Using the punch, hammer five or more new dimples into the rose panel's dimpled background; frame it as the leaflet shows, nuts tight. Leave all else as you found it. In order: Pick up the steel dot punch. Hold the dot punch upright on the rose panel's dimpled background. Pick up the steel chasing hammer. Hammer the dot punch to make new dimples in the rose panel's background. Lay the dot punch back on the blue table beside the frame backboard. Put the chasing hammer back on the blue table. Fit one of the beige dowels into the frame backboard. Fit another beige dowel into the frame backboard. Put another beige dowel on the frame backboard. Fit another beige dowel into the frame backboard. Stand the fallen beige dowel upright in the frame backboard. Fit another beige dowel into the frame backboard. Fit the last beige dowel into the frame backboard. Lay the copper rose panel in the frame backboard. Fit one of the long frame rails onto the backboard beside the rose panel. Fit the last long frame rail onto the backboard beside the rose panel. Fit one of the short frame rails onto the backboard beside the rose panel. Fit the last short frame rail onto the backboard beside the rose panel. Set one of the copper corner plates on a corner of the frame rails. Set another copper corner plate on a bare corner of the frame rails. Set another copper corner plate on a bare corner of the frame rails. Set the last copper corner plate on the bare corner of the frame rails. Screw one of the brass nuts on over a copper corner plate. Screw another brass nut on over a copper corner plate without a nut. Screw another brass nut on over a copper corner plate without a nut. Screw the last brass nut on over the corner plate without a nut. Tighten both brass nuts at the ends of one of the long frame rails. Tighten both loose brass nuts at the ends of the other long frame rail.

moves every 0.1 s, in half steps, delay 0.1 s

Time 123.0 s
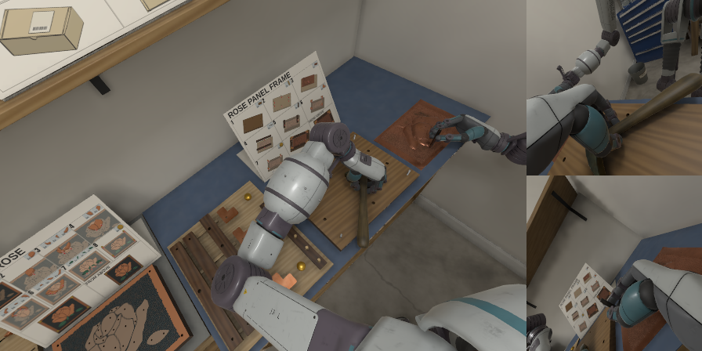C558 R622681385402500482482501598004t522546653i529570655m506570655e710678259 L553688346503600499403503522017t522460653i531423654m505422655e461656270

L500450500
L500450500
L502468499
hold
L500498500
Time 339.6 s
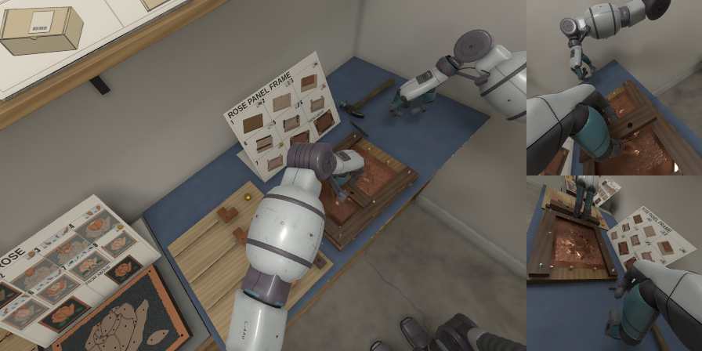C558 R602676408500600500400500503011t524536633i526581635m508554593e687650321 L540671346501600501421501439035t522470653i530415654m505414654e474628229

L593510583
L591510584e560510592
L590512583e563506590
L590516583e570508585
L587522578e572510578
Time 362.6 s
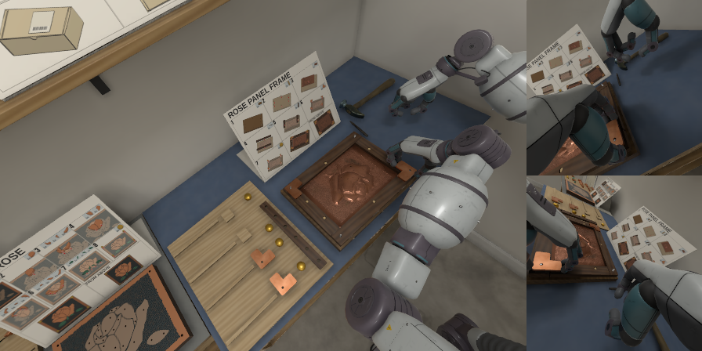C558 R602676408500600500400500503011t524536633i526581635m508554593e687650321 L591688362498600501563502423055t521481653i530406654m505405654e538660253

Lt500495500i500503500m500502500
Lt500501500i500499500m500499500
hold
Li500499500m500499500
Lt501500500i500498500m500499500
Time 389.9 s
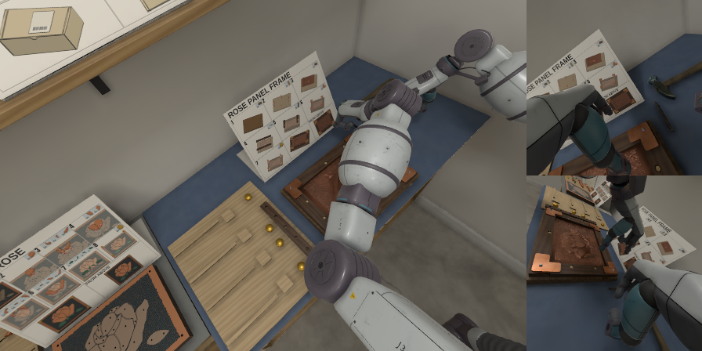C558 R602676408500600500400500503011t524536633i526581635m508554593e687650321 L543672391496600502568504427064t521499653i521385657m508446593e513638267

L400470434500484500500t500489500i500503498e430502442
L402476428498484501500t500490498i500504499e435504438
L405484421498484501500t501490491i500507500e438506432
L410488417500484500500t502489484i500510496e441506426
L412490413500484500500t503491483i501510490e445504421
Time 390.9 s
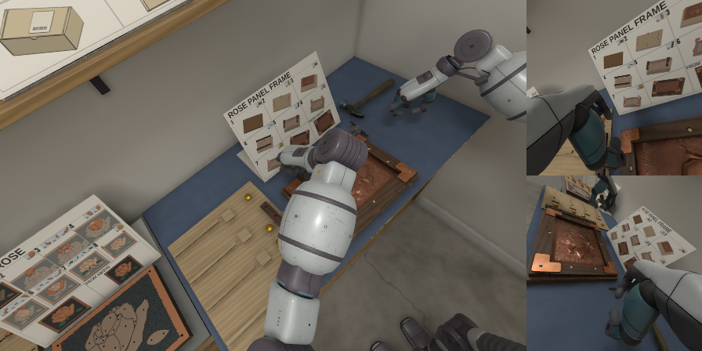C558 R602676408500600500400500503011t524536633i526581635m508554593e687650321 L497667345495600503586505449023t524472634i525411636m508446593e482640224

L442520394498486501500t500501500i501503500e468496395
L446524393498486501500t500499500i500503500e472492394
L451528392500486500500t500498499i500501499e475488392
L454538393499486498500t500495499i500504499m500500497
L458542399500488500500t500500499i500501500m500499500
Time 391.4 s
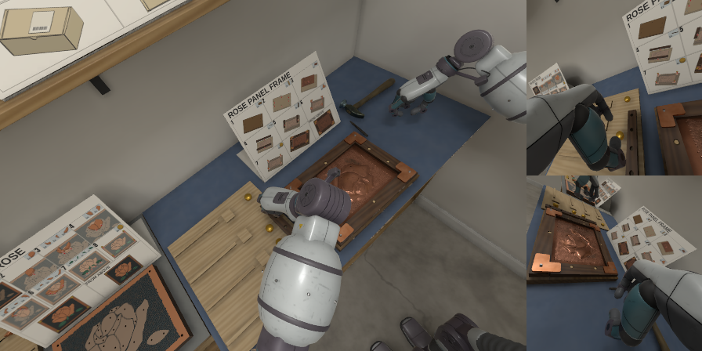C558 R602676408500600500400500503011t524536633i526581635m508554593e687650321 L483674315495600503591506460021t524471633i525414635m508446592e475638194

L469554421498490501500t500498500i500503500m500500499
L482564449t500501501i500498501m500500502
L489570475m500500501e508504470
L496566491500498500500t500501500i500498500e508508484
L499540498
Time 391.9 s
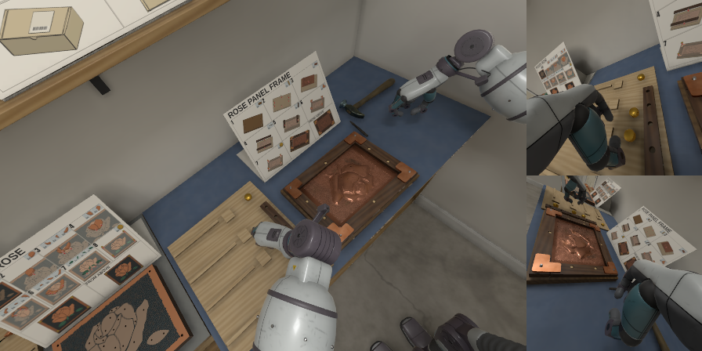C558 R602676408500600500400500503011t524536633i526581635m508554593e687650321 L477691303495600502593506464020t524470633i525413635m508446593e476638180

L502514499
hold
hold
hold
hold
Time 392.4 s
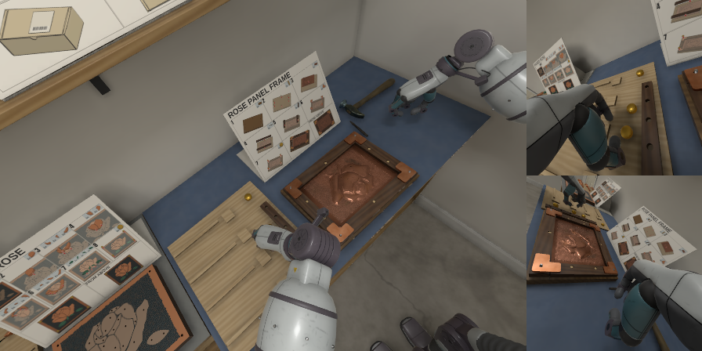C558 R602676408500600500400500503011t524536633i526581635m508554593e687650321 L478692303495600502593506465021t524470633i525413635m508446593e476639180

L507512512
L511524522
L511528519
L505524511
L502522503
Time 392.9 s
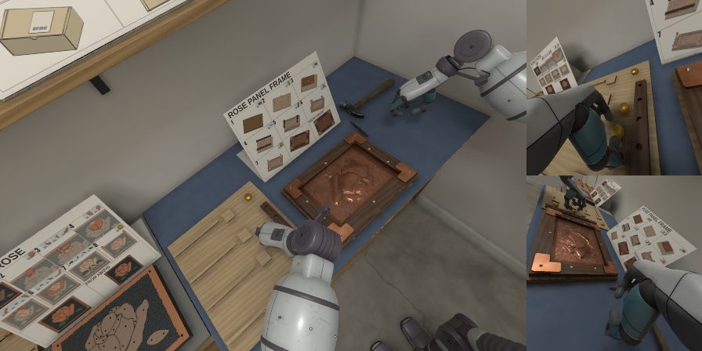C558 R602676408500600500400500503011t524536633i526581635m508554593e687650321 L479698306495600502593506465021t524470633i525413635m508446593e479642183

L503520500
hold
L500504500
Lt500499500i500501500
Lt500495500i500505500
Lt500492500i501508500
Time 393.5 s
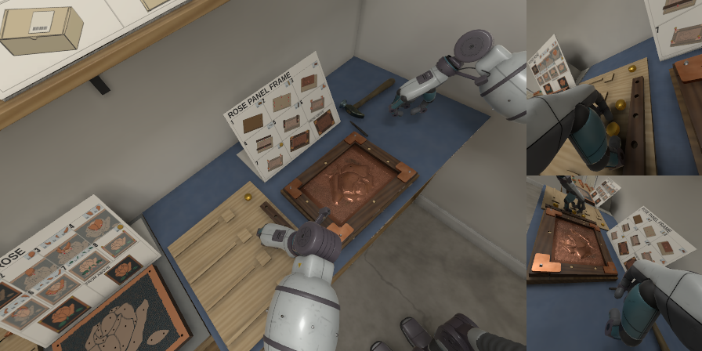C558 R602676408500600500400500503011t524536633i526581635m508554593e687650321 L480700306495600502593506465020t524470633i525414635m508446593e480643183

Lt500494500i500504500
Lt500499500m500500499
Lt500498499i500502499m500501496
Lt501496498i501505497
Li501505498m500500496
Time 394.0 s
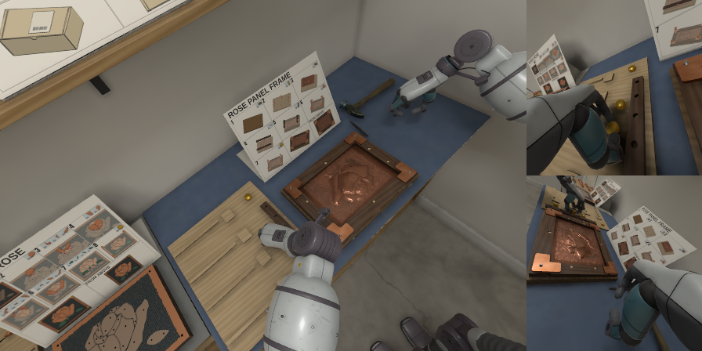C558 R602676408500600500400500503011t524536633i526581635m508554593e687650321 L480700306495600502593506465011t524464632i526420635m508446591e480643183

Lt501495498i501506498m500500496
Lt500495499i501505499m500500496
Lm501500496
L500498500t500494499i501505499m501500496
L500492500i501506498m500500496
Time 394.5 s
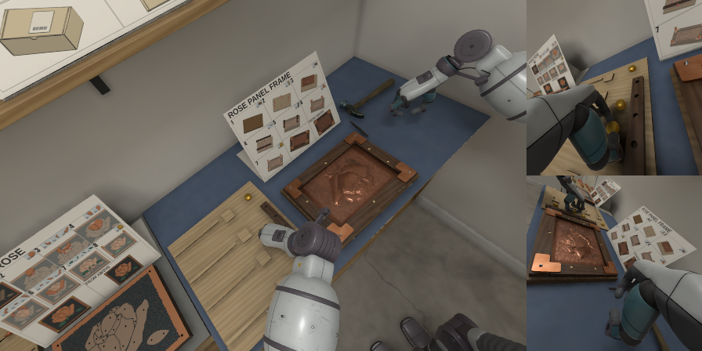C558 R602676408500600500400500503011t524536633i526581635m508554593e687650321 L480700306495600502593506465009t524463632i526421634m509446584e480643183

L500484500t501494498m500500496
L500476500
L500474500m500499498
L500482500
hold
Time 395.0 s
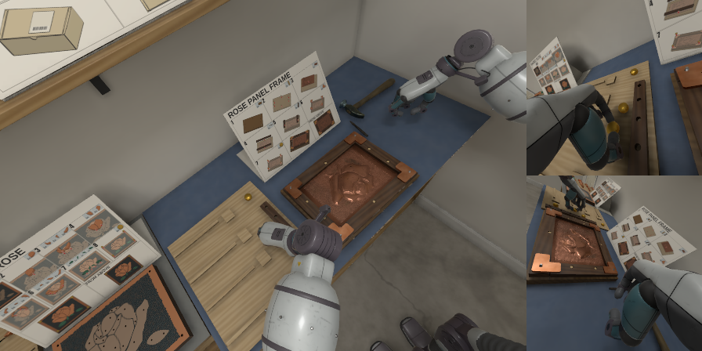C558 R602676408500600500400500503011t524536633i526581635m508554593e687650321 L480695306495600502593506465009t524462633i527421635m509445579e479642183

hold
hold
L500462503e485484506
L502424506
L505408521500502500500
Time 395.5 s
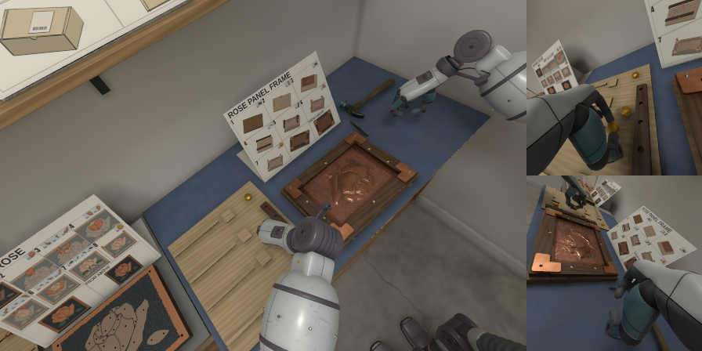C558 R601676408500600500400500503011t524536633i526581635m508554593e687650321 L480687307494600503593506465009t524462633i527421635m509445579e476639184

L516418538499504498500
L526432573499508498500e499502580
L536448600498512501500e508506606
L541460611498514501500e517508614
L548468613500514500500e524508611
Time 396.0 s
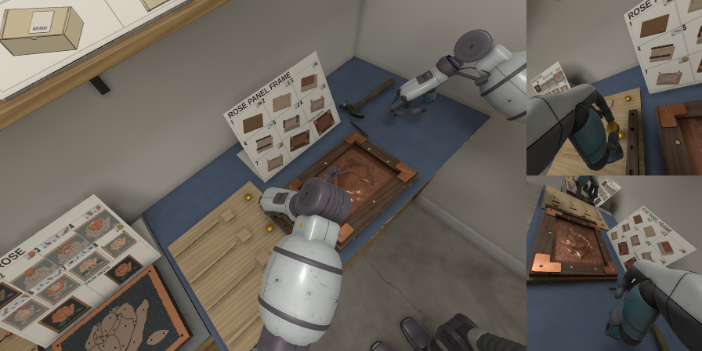C558 R602676408500600500400500503011t524536633i526581635m508554593e687650321 L487670327495600502590505457009t524462633i527421635m509445579e478640207

L553474613500514500500e529504610
L557476609503514500500e532500605
L562482606503514500500e536498600
L567488605502516499500e541496596
L573494603502516499500e546494593
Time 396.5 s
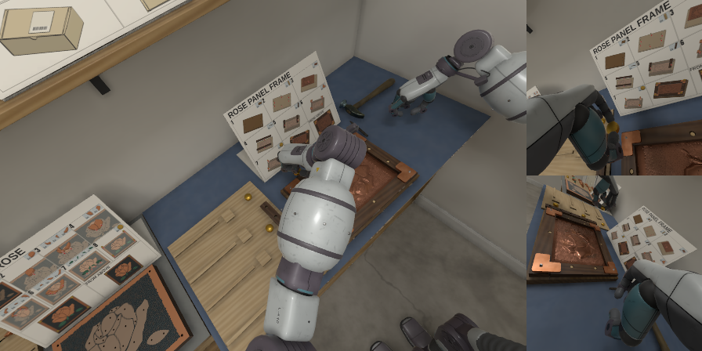C558 R602676408500600500400500503011t524536633i526581635m508554593e687650321 L503665357496600502584505445009t524462633i527421635m509445579e487640236

L576498598503516500500e549492588
L583504593503516500500e555494581
L588510589503516500500e557494577
L593516583503516500500e559496571
L595522576502516499500e563496566
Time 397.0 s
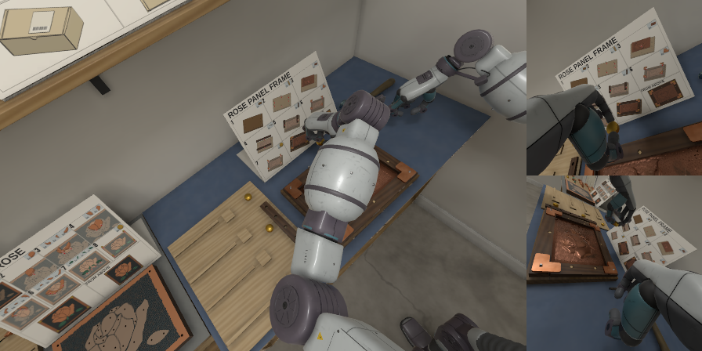C558 R602676408500600500400500503011t524536633i526581635m508554593e687650321 L526666382496600503574505433009t524462633i527421635m509445579e502637259

L599528571502514499500e565498559
L600532566503514500500e569498554
L600546558503516500500e566504543
L594554550502516499500e562506534
L565558532502510499500e549510519
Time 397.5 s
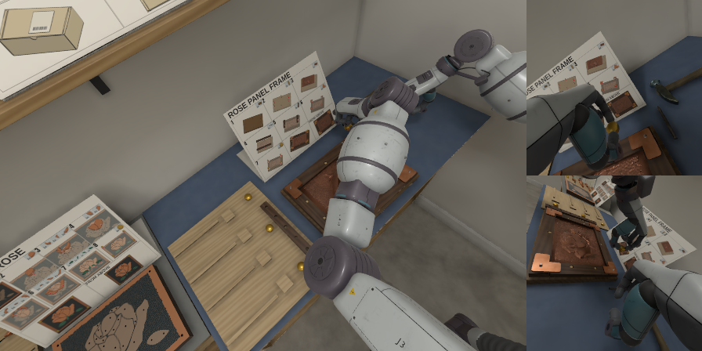C558 R602676408500600500400500503011t524536633i526581635m508554593e687650321 L552677400496600503564505424009t524462633i527421635m509445579e521637274

L535552517e531512505
L512552506e518514494
L504554499t502493497m500499499
L500532500
L500510500
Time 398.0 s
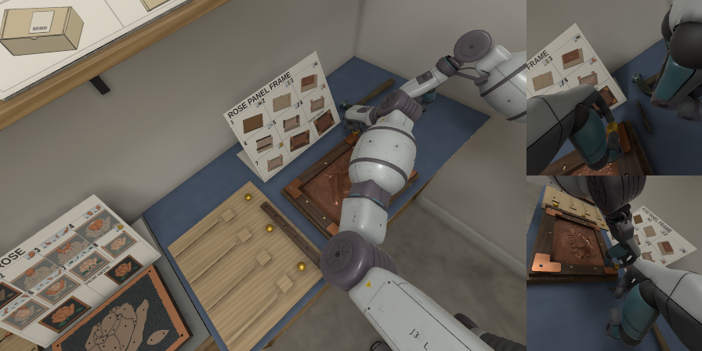C558 R601676408500600500400500503011t524536633i526581635m508554593e687650321 L557689402496600503563505423009t525462633i527421635m509444578e526639274

hold
hold
hold
hold
L498502501
L497502500
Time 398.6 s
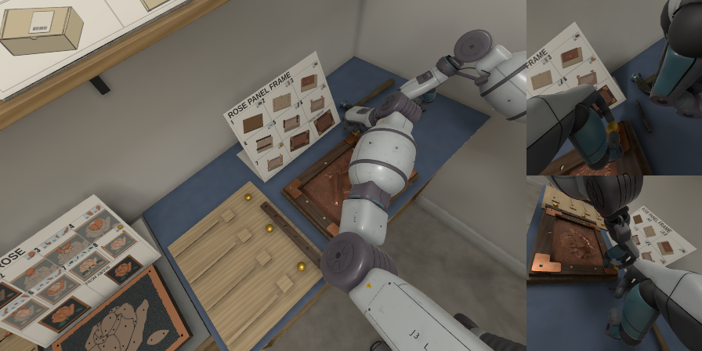C558 R602676408500600500400500503011t524536633i526581635m508554593e687650321 L557689402496600504563505423009t525462632i527421635m509444578e526640274

L497502500
L497504500
L500506500
L500508500500504500500
L500506500500516500500
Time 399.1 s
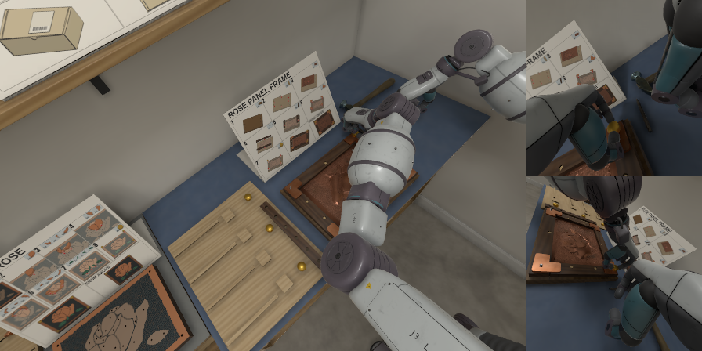C558 R602676408500600500400500503011t524536633i526581635m508554593e687650321 L557691402496600504563505422009t525462632i527421635m509444578e526640274

L500504503500530500500
L500504503500544500500
L500502503499554498500e445484483
L500502503499568498500
L500502503500578497500
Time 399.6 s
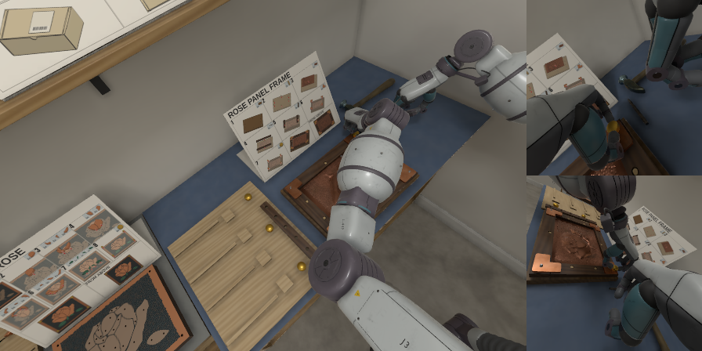C558 R602676408500600500400500503011t524536633i526581635m508554593e687650321 L557691402497600505530505405009t525462632i526421634m509444578e514637270

L500502503500578497500e443458497
L501502504500574497500
L502502503499570498500
L501502502498566497500
L502502503499562496500
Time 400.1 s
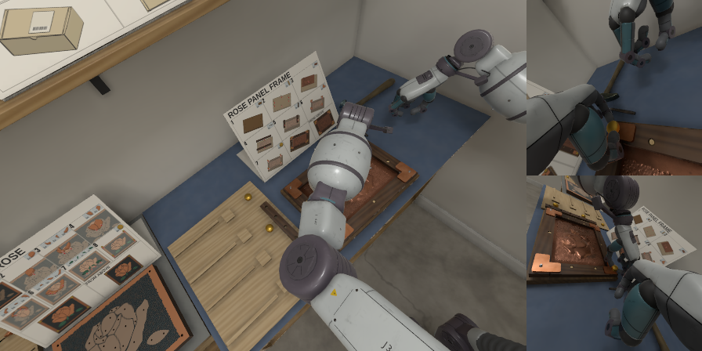C558 R601676408500600500400500503011t524536633i526581635m508554593e687650321 L557691403500600505462505408009t525462632i526421635m509444578e505625273

L502502503500562497500e512472533
L503502500499562498500e523468542
L501502502497564500500
L501500502500562500500t501495499
L503502500500556500500
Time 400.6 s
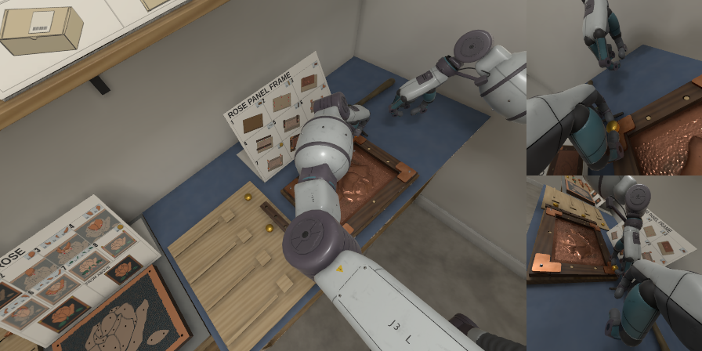C558 R602676408500600500400500503011t524536633i526581635m508554593e687650321 L557691404504600503417505444009t525461632i526421635m509444578e513619283

L503502500498552501500e568458559
L504502499498550501500e577442568
L504502499498542501500
L502500499498524501500e557462540
L502498499500510503500
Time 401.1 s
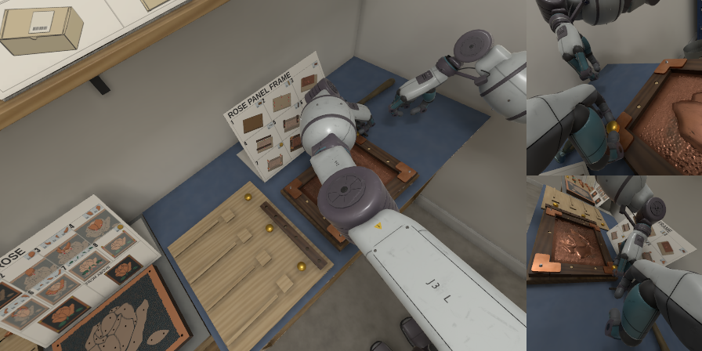C558 R602676408500600500400500503011t524536633i526581635m508554593e687650321 L558691404506600501401506484009t525462632i526421635m509444578e531607298

L499492498
L499490498
hold
hold
hold
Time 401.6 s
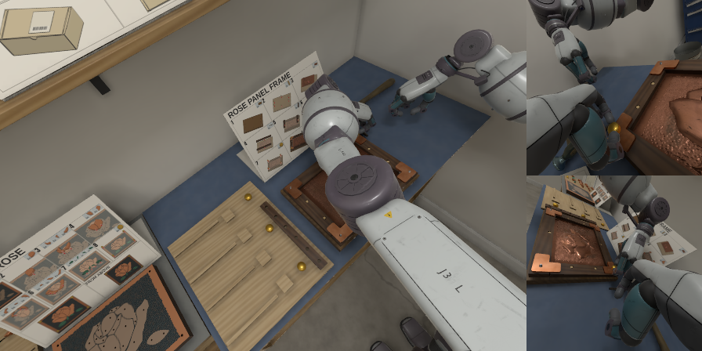C558 R601676408500600500400500503011t524536633i526581635m508554593e687650321 L558689404505600501401505486009t525462633i527422635m509444578e530606298

hold
Lt500496499i500504499
L502496499t500499500i500501500
L502472499t500501500i500499500
L499448496499498498500t501500500i501500500e449476491
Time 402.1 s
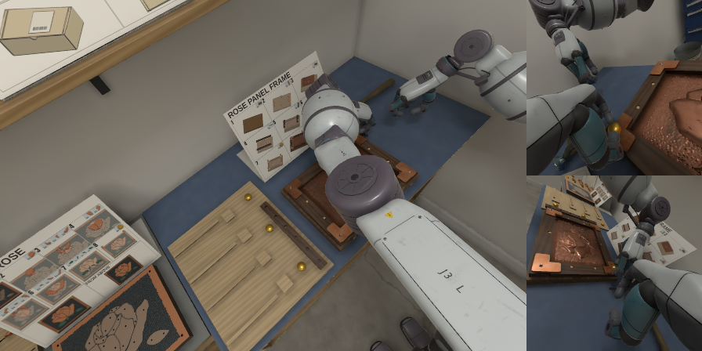C558 R602676408500600500400500503011t524536633i526581635m508554593e687650321 L558689404505600501401505486009t525463633i526422635m509444578e527606297

L501440474494492492500t500501500i500498500m500500502e413482469
L502448449491484484500t499504500i499495500m500501507e393506445
L488466427490474480500t499508501i498492500m500502509e381542411
L460472418490462480500i499494500m500502509e381570381
L432482414491456481500t500504500m500500507e396588365
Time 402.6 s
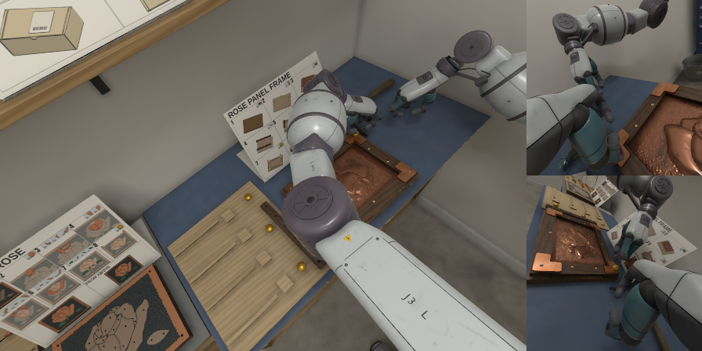C558 R602676409500600500400500503011t524536633i526581635m508554593e687650321 L557675392514599497405513471017t524468633i525415635m509446586e499610279

L409494416493454488500m500500505e404570362
L393494425495456494500e407532370
L389496430495460496500e416508378
L391506429494462499500e425502384
L392508430497462502500e431492385
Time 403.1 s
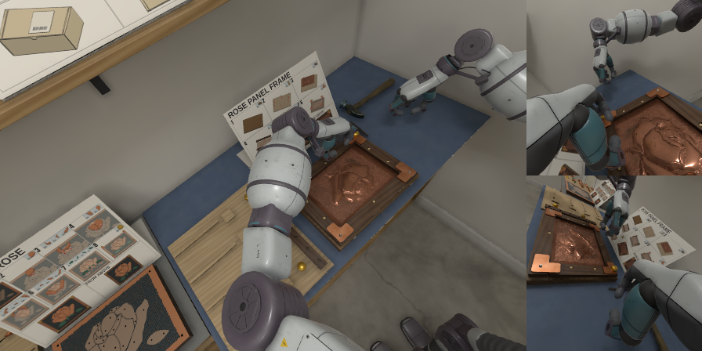C558 R602676408500600500400500503011t524536633i526581635m508554593e687650321 L532673371522598500425516435020t524470633i525414635m509446592e475619244

L394504429498462504500
L394502426498464507500
L397508424496466508500
L399508423498466507500e459470396
L401510422498468507500e463466396
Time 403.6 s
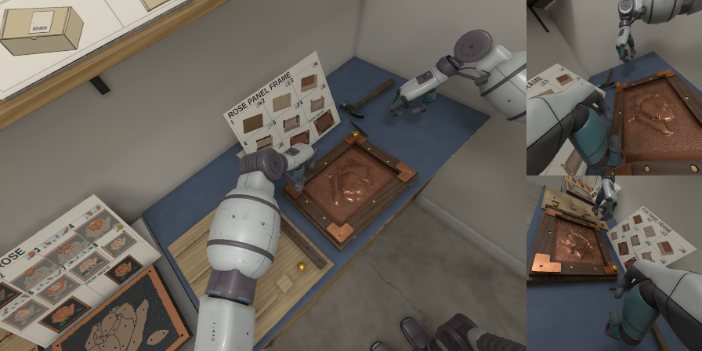C558 R602676408500600500400500503011t524536633i526581635m508554593e687650321 L503674351516599504451511413020t524470633i525414635m509446592e461614214

L403510418497468510500
L406512415497466512500
L407510417498466514500
L415520424498470511500
L434544437499476508500
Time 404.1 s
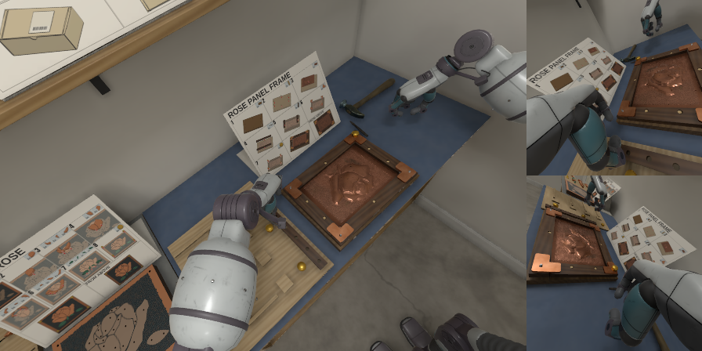C558 R602676408500600500400500503011t524536633i526581635m508554593e687650321 L476677329504600506480506402020t524470633i525414635m509446592e455605188

L455562459499484506500
L477570482e506514491
L491560494e506514505
L499534498
hold
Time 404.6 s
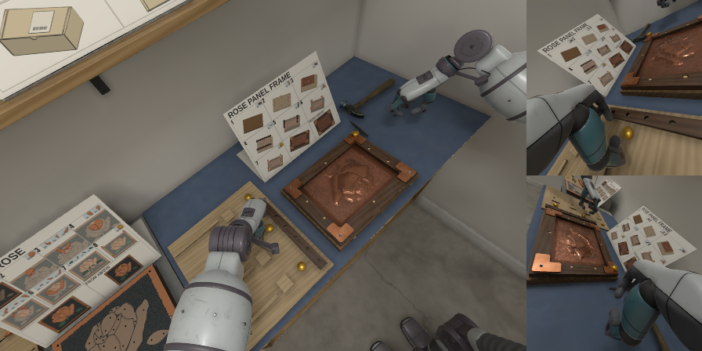C558 R602676408500600500400500503011t524536633i526581635m508554593e687650321 L467693321501600505489505401020t524470633i525414635m509446592e457608184

hold
hold
L514512499
L523524498
L522528496
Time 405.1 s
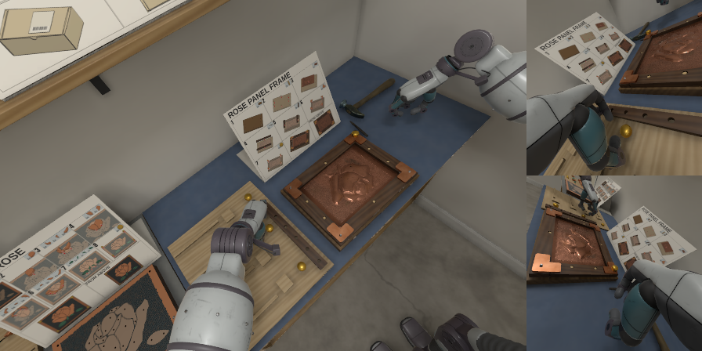C558 R602676408500600500400500503011t524536633i526581635m508554593e687650321 L469695321501600505489505401020t524470633i525414635m509446592e457609184

L512522499
L506522498
L502520499
L499516498498500501500
Lt500498500i500500501
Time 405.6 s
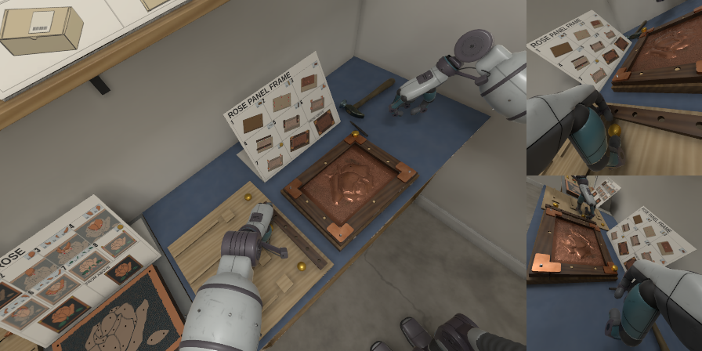C558 R602676408500600500400500503011t524536633i526581635m508554593e687650321 L472699321501600506489506401019t524470633i526415633m509446592e458611184

Lt500495500i500503502
Lt500492500i501507502
Lt500493500
Lt500500499i500498500
Lt500498498i500500499m500500497
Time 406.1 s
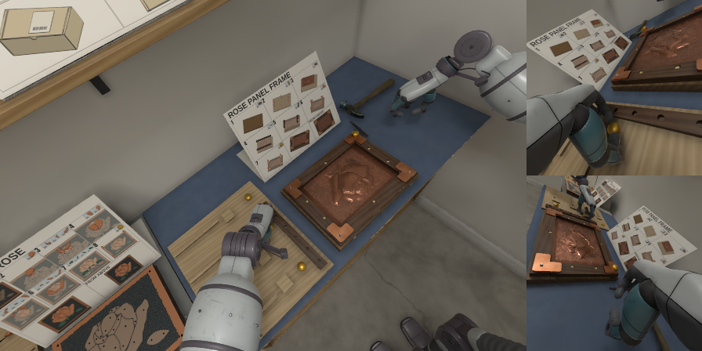C558 R602676408500600500400500503011t524536633i526581635m508554593e687650321 L471700321501600506489506401010t524463633i526420635m509446592e458612184

Lt500496498i500503499m500501496
L502506499498500501500
L502506499t500495499i500505500m500500496
Li501505499m500500496
Lm500500496
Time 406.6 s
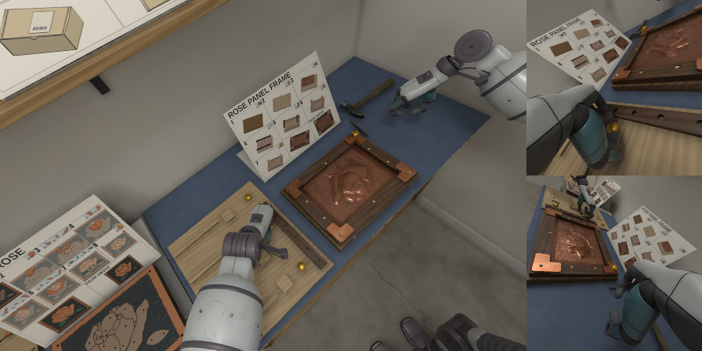C558 R602676408500600500400500503011t524536633i526581635m508554593e687650321 L471700321500600506490506401008t524462632i526421634m509447587e459612184

Lm500500496
Lt501495499m500500496
L502506499
L502500499m500499498
L502490499
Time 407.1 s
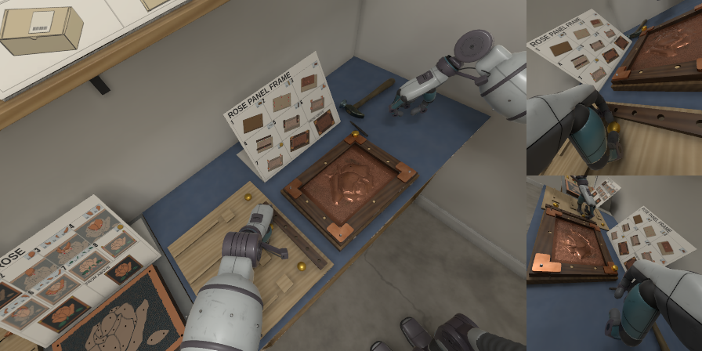C558 R602676408500600500400500503011t524536633i526581635m508554593e687650321 L471700320500600506490506401007t524461632i526421634m509447581e458612184

L500480500
L498474501t500497499i500504499m500498498
L500482500t500499499i500502500m500499499
L500492500t500498499m500499500
Lt500497499i500503499
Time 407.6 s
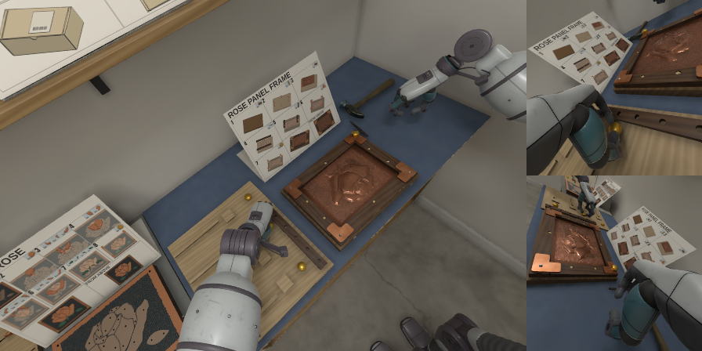C558 R602676408500600500400500503011t524536633i526581635m508554593e687650321 L472695320500600506489506401008t524461633i526421635m509444579e458610183

hold
Lt500496499i500503499m500500499
hold
L500504497t500499500i500501500m500500501
Lm500501503
